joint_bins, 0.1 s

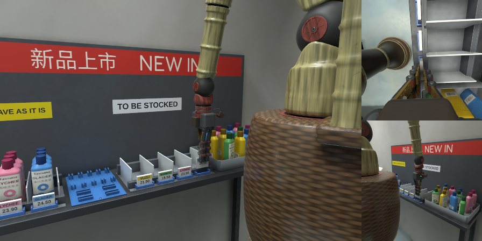R joints 19 17 50 98 0 14 -84, 442 -138 74, 0 0 -100, 91 -42 0, 8. Torso joints 417. Base. Camera -35 662 368, 58 -80 -16, -81 -59 0

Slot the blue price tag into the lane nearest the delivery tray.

128 129 128 127 128 127 128 0 128 128 128 128
